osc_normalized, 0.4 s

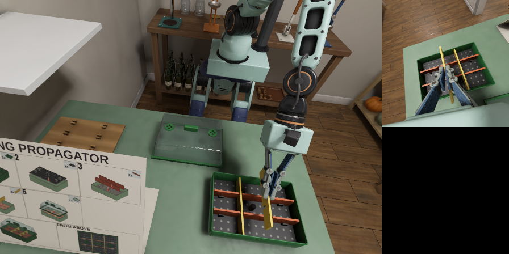R 637 117 124, 59 -1 -81, 0 -100 1, 4. Base. Camera 858 -90 584, -65 -5 -76, -16 98 7

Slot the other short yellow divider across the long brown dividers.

[0.031, 0.136, -0.040, 0.005, 0.001, 0.050, 1.00, 0.000, 0.000, 0.000]
